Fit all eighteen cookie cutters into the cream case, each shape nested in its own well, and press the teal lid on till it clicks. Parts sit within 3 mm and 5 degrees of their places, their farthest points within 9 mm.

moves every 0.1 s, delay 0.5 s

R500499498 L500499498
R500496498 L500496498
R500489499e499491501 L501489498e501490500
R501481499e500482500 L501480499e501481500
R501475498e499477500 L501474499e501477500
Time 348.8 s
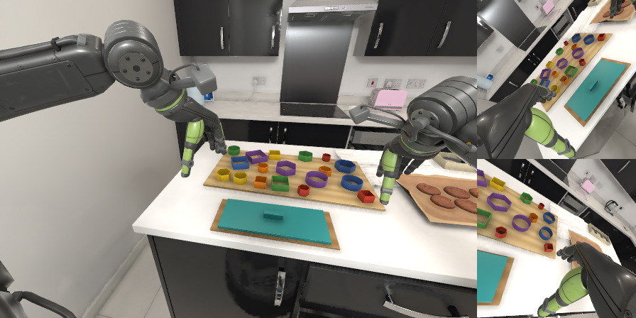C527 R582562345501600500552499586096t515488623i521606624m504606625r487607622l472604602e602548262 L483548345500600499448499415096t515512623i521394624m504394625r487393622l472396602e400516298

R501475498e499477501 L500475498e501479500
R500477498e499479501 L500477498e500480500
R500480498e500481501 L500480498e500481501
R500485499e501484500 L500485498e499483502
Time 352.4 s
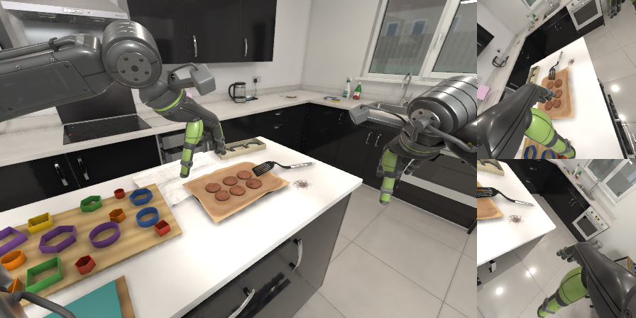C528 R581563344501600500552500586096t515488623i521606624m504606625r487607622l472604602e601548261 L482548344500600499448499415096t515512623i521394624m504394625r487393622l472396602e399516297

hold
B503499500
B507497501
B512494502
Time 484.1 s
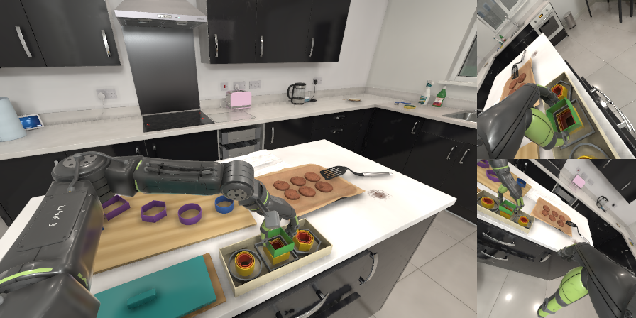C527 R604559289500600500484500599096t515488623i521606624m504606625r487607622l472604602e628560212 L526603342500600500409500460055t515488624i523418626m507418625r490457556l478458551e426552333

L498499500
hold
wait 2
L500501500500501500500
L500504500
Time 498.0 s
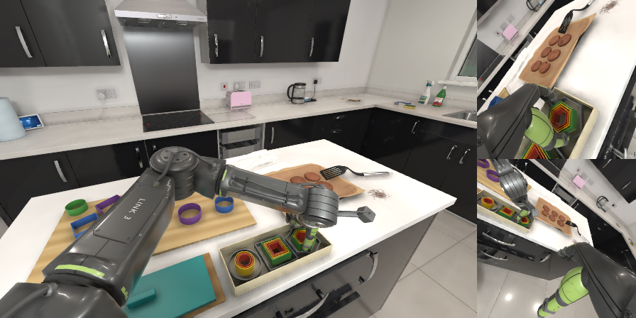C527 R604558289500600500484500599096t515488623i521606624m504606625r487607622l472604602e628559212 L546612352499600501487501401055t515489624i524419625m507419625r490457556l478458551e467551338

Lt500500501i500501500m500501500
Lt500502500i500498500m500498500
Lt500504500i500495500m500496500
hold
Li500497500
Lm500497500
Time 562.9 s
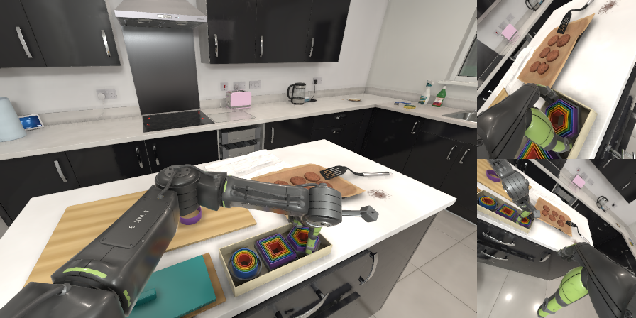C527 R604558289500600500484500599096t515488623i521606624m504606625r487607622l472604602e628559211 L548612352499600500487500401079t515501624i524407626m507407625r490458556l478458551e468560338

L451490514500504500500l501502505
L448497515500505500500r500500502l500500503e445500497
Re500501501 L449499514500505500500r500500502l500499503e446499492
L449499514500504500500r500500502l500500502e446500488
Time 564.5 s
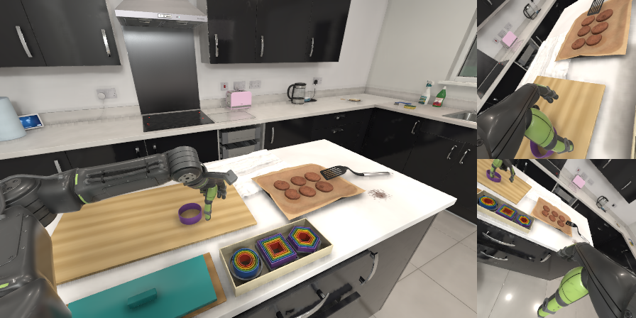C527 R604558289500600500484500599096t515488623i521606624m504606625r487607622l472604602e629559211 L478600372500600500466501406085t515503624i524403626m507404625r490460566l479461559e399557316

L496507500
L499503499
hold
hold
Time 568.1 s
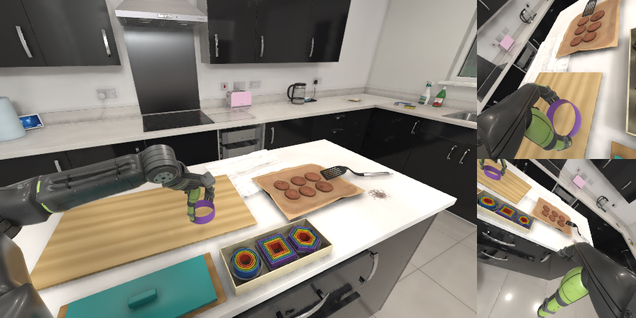C527 R605558289500600500484500599096t515488623i521606624m504606625r487607622l472604602e629559212 L478597360500600500462500408072t515497625i524410625m507410625r490459558l479460552e397557313

L528507472
L520511479
L511511487
L504508494
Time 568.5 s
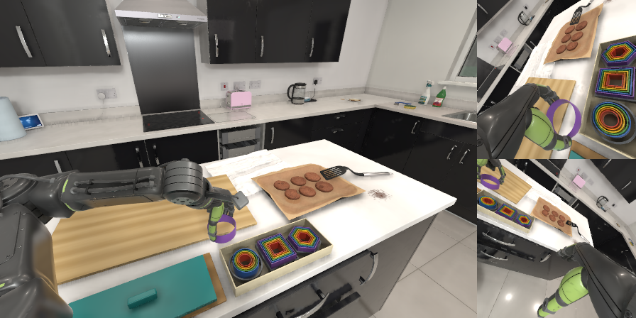C527 R605558289500600500484500599096t515488623i521606624m504606625r487607622l472604602e629559212 L493597344499600501463500407071t515497625i524410625m507410625r490459556l478458551e409555324

L500504497
hold
hold
hold
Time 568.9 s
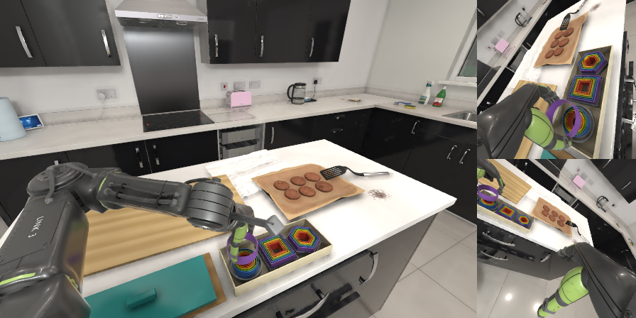C527 R604558289500600500484500599096t515488623i521606624m504606625r487607622l472604602e628559212 L504601333500600500463500407072t515497625i524410626m507410625r490457556l478458551e420556331

hold
hold
L499500500
hold
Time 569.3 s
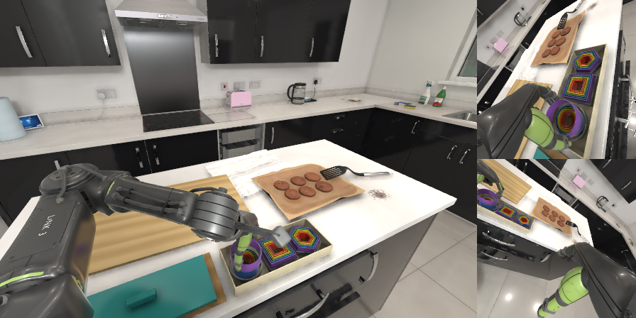C527 R604558289500600500484500599096t515488623i521606624m504606625r487607622l472604602e628559212 L504603333500600500463500407072t515497625i524410626m507410625r490457556l478458551e421557331

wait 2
L499501500
L499503501
L499507501
L500510500
L500513499
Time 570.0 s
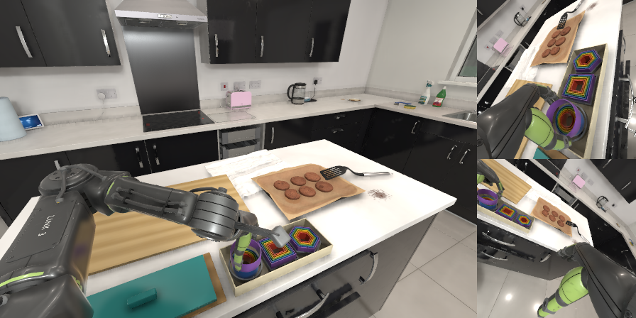C527 R604558289500600500484500599096t515488623i521606624m504606625r487607622l472604602e628559212 L504603333500600500463500407072t515497625i524410626m507410625r490457556l478458551e421557331

L500514499
L499512499e500501500
L499509499e501500500
hold
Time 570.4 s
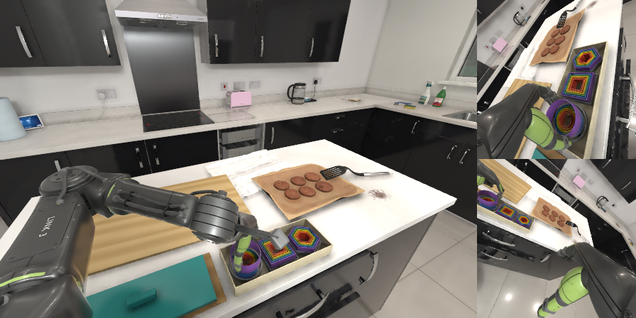C527 R604558289500600500484500599096t515488623i521606624m504606625r487607622l472604602e628559212 L504606333500600500463500407072t515497625i524410626m507410625r490457556l478458551e420559331

hold
hold
Lt500495500i500503500m500502500
Lt499500500i500501500m500501500
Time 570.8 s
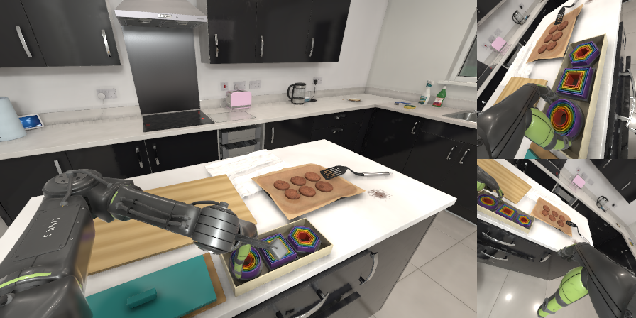C527 R604558289500600500484500599096t515488623i521606624m504606625r487607622l472604602e628559212 L504612333500600500463500407072t515497625i524410626m507410625r490457556l478458551e420560331

Lt500502500i500498500m500498500
Lt500503500i500497500m500497500
Li500497500m500497500
Lt500501500m500497500r500501501l500500501
Lr500502504l500502504
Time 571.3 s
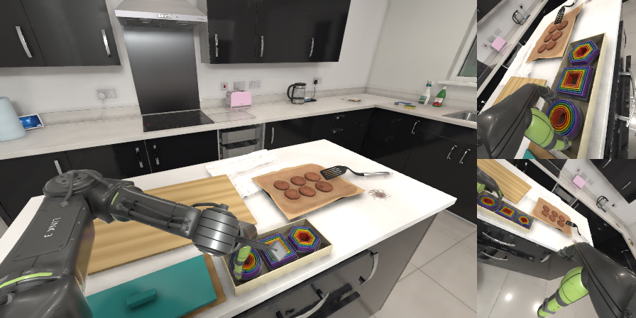C527 R604558289500600500484500599096t515488623i521606624m504606625r487607622l472604602e628559212 L504612333500600500463500407073t515497624i524410626m507410625r490457556l478458551e420560331

L499497499i500499500l500501503
L499492499t500501500r500501507l501502505
L499485500500499500500r500501505l501500503
L496473504500497500500r500501504l500500503
L491466511500495500500t500494500i500505500m499506500r500500503l501501503
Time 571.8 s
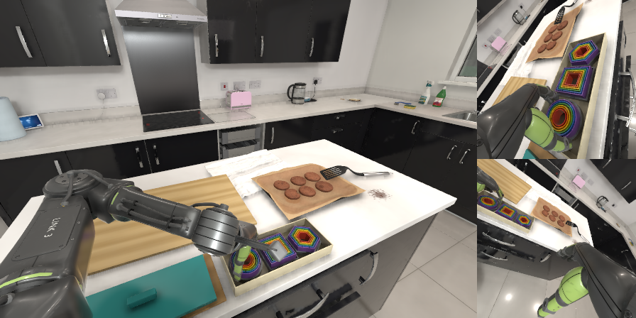C527 R604558289500600500484500599096t515488623i521606624m504606625r487607622l472604602e628559212 L504612333500600500463500407079t515500624i524407626m507406625r490458557l478459552e420560331

L480471523500490500500t500488500i500511500m499512500
L471482535500485500500i500511500m500512500
L467491541500483500500t500489500i500511500m500512500l500500501
L466497541500482500500t500490500i500511500m500512500
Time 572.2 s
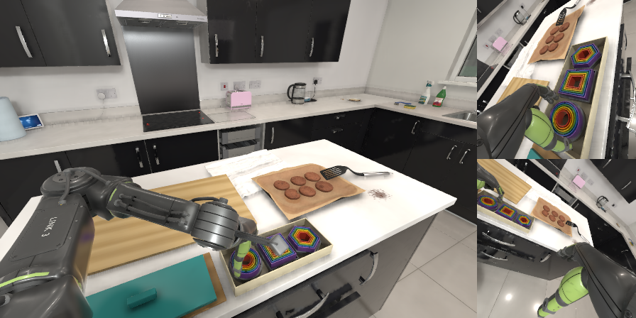C527 R604558289500600500484500599096t515488623i521606624m504606625r487607622l472604602e628559212 L504605334500600500465500406080t515501624i524406626m507406625r490460564l478460557e420557331

L471499535501484500500t500490500i500512500m500511500
L477499528501487500500t500491500i500506500m500506500e492499494
L484499519501491501500t500501500e496497497
L490499511501495501500t501496499i499504499m500504499r500500499l501500499
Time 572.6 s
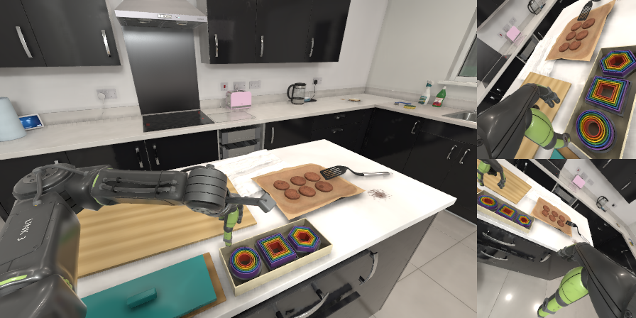C527 R604558289500600500484500599096t515488623i521606624m504606625r487607622l472604602e628559212 L493597348500600499484499401056t515489625i524418626m506419626r490460566l479461559e412555326

L496499504500498500500t500499500i499502500m500501500r500501500l501500500
Lt501494499i499504499m500503499r500500499l500500499
Lt500499500i500501500m500499500r500500501l500500501
L500499499t500499500i500499500
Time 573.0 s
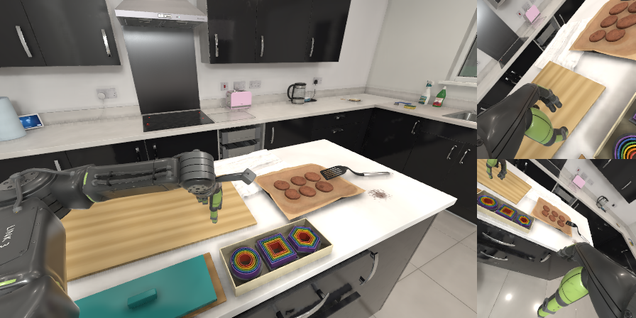C527 R605558289500600500484500599096t515488623i521606624m504606625r487607622l472604602e629559212 L483597361500600500504500400036t515479625i524428626m506429626r490460566l478461560e408555323

hold
hold
hold
hold
hold
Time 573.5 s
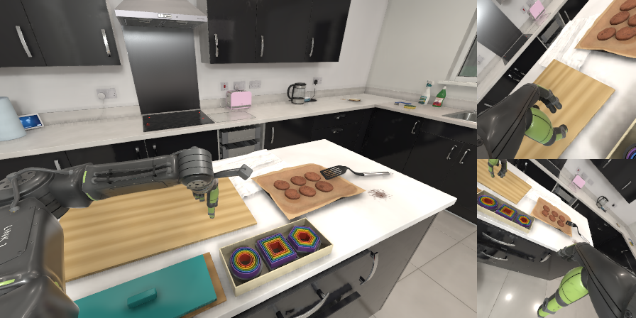C527 R604558289500600500484500599096t515488623i521606624m504606625r487607622l472604602e628559212 L482597363500600500506500400032t515477624i523431625m506430625r490460566l479461560e407555323

B498498504
B492491516
L500498497 B483482532
L501496494 B475473547
B470466558
B467462565
B467461566
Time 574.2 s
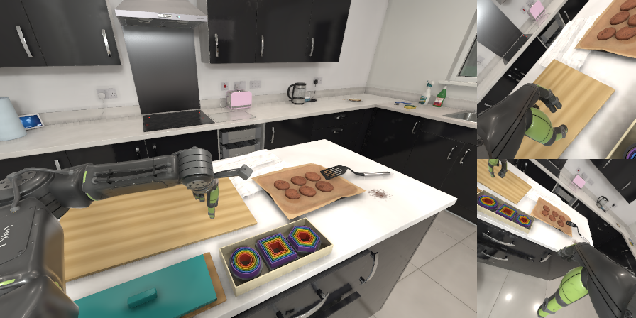C528 R604558289500600500484500599096t515488623i521606624m504606625r487607622l472604602e629559211 L482597363500600499506499400032t515477624i523430625m506430625r490460566l479461560e407555320

B469464563
B473469554
B479476542
B487485526
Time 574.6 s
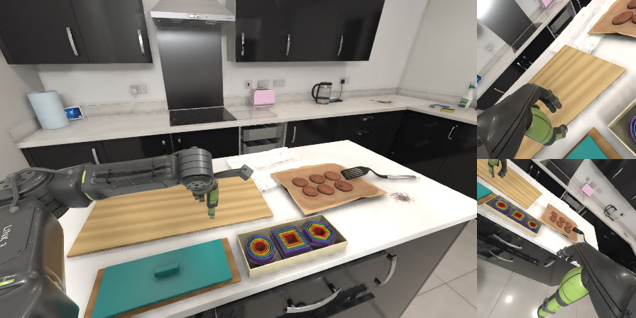C528 R605558288501600500484500599096t515488623i521606624m504606625r487607622l472604602e630559211 L482596362500600500506500400032t515477624i523430625m506430625r490460566l479461560e406555317

hold
hold
hold
hold
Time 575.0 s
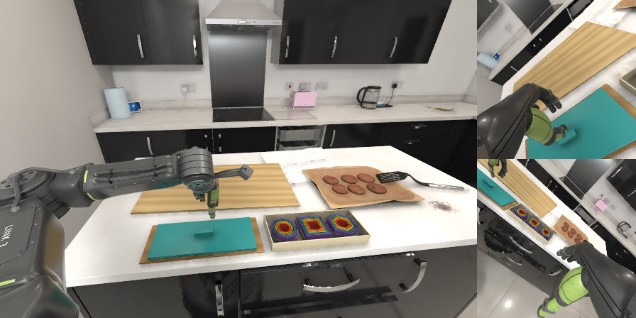C527 R605558290500600500484500599096t515488623i521606624m504606625r487607622l472604602e629559214 L482596363500600500506500400032t515477624i523430625m506430625r490460566l479461560e407555322

hold
hold
hold
hold
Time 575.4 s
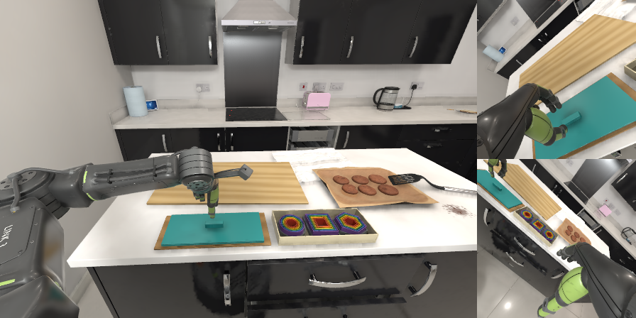C527 R604558289500600500484500599096t515488623i521606624m504606625r487607622l472604602e628559213 L482597363500600500506500400032t515477624i523430625m506430625r490460566l479461560e407555323

hold
hold
L499506501500501500500
L498513501
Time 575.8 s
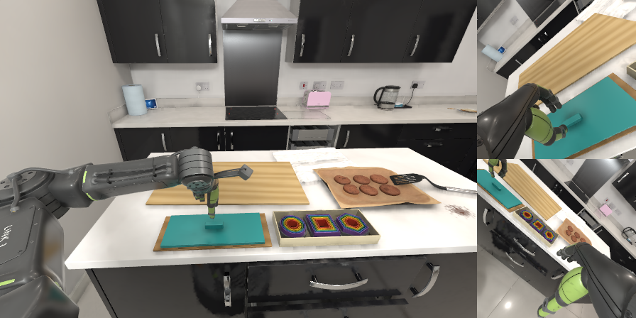C527 R604558289500600500484500599096t515488623i521606624m504606625r487607622l472604602e628559212 L482597363500600500506500400032t515477624i523430625m506430625r490460566l479461560e407555323

L498520501500501500500
L499525500
L499525500
L500521500t500495500i500506500m500505500
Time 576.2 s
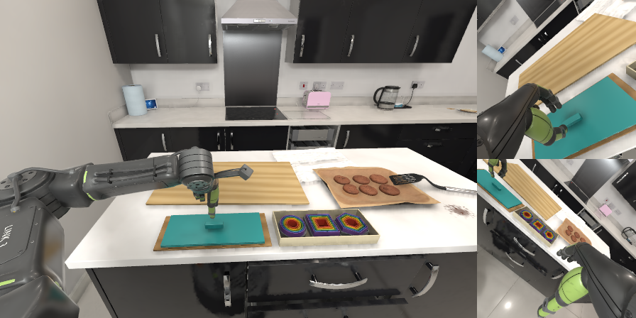C527 R605558289500600500484500599096t515488623i521606624m504606625r487607622l472604602e628559212 L482597363500600500505500400032t515477624i523430625m506430625r490460566l479461560e407555323

L500513499t500489500i500512500m500511500
L500507499t500489500i500512500m500512500
L499502499t500499500i500501500m500501500l500500499
Lt500492498i500504499m500503499r500500498l500500498
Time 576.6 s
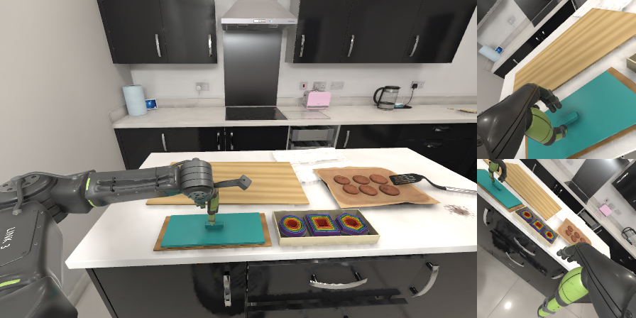C527 R604558289500600500484500599096t515488623i521606624m504606625r487607622l472604602e629559212 L482607364500600499504499400032t515477624i523430625m506430625r490460566l479461560e407558322

Lt501484494i499507497m500506496r500500497l501500497
Lt502477492i498512496m499511495r500500497
L500498499t502480493r500500497l501499497
L500492499r500500497
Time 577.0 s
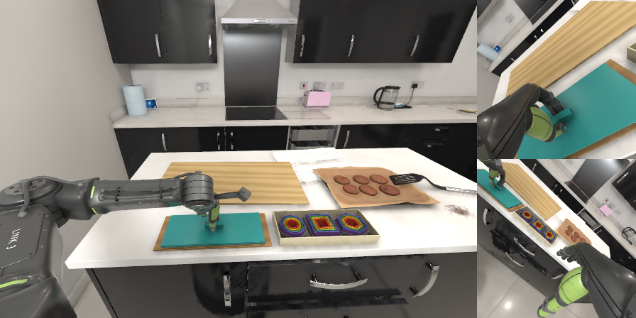C527 R604558289500600500484500599096t515488623i521606624m504606625r487607622l472604602e628559212 L482613364500600499504499400013t515468624i523440626m506440625r490460566l479461560e407560322

L501484499r500500497l501499498
L504471498r500500497l500500498
L510461498l500500498
L527467499r500499497l500500498e527489518
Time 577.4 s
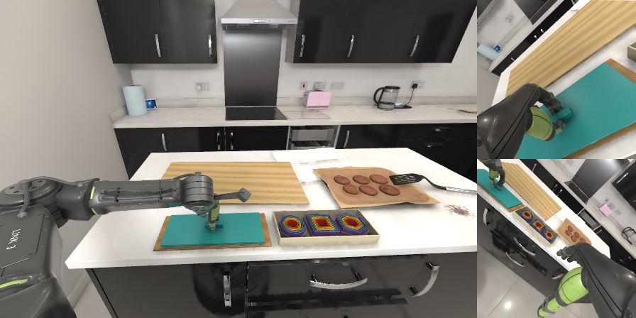C527 R604558289500600500484500599096t515488623i521606624m504606625r487607622l472604602e628559212 L482613364500600499504499400010t515465623i523440625m506440624r490460564l479461557e407560322

L545478499e542488526
L554488500r500499498l500499498e551490527
L555495499
L554498499r500499498
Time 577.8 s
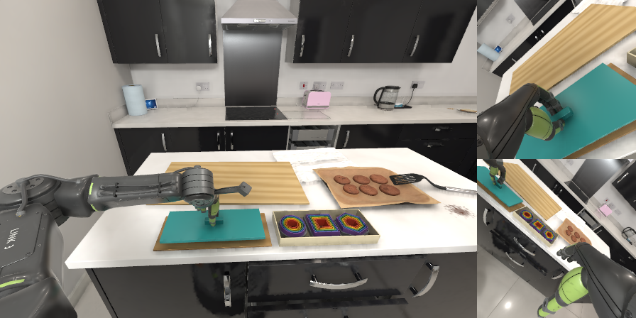C527 R604558289500600500484500599096t515488623i521606624m504606625r487607622l472604602e629559212 L483604364500600500504500400010t515465624i523440625m506440624r490460560l479460554e409557324

L554499499
L554499499
L554499498500501499500m500509497r499498499l500499499
L553499499e552496501
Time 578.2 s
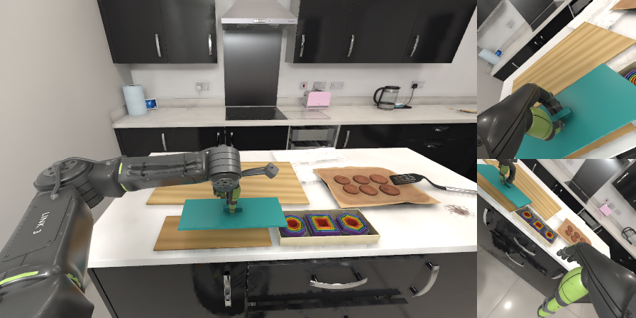C527 R604558289500600500484500599096t515488623i521606624m504606625r487607622l472604602e628559212 L502596364499600499504499400010t515465624i523440625m506440624r490459558l479460552e429553334

L553499499
L553499499
L551501499
L543504500
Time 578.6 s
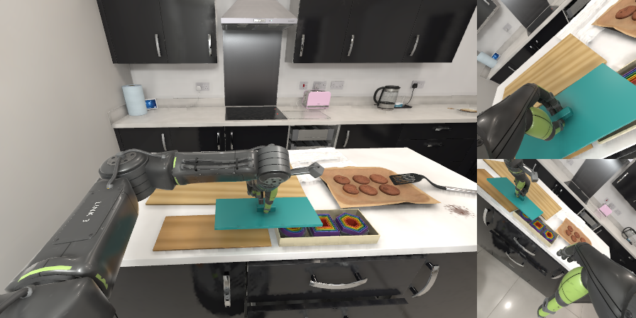C527 R604558289500600500484500599096t515488623i521606624m504606625r487607622l472604602e628559212 L526596364499600500504500400010t515465624i523440625m506440624r490458556l478459551e453553339

L534508500
L520509500
L507508500
L500504500
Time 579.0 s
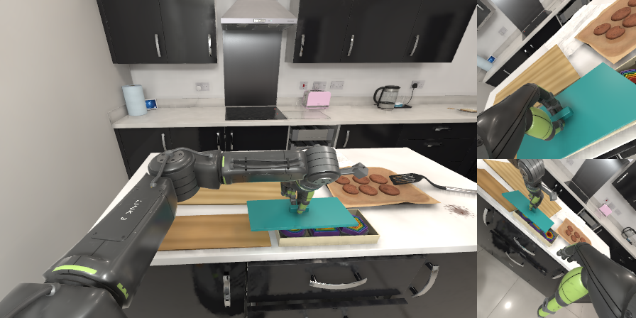C527 R604558289500600500484500599096t515488623i521606624m504606625r487607622l472604602e628559212 L550596364500600500504500400010t515465624i523440625m506440625r490457556l478458550e476553336

hold
hold
hold
hold
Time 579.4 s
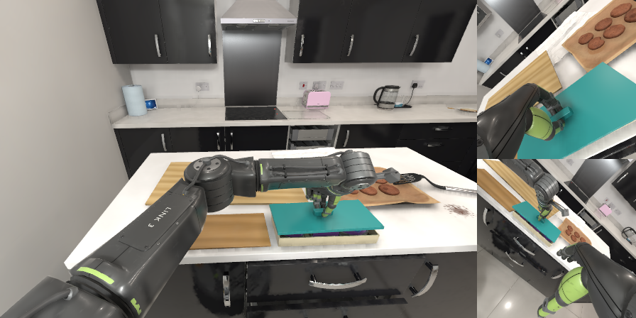C527 R604558289500600500484500599096t515488623i521606624m504606625r487607622l472604602e627559212 L563600364500600500503500400010t515465624i523440625m506440625r490457556l478458550e486555333

hold
L497499500
hold
L497498500
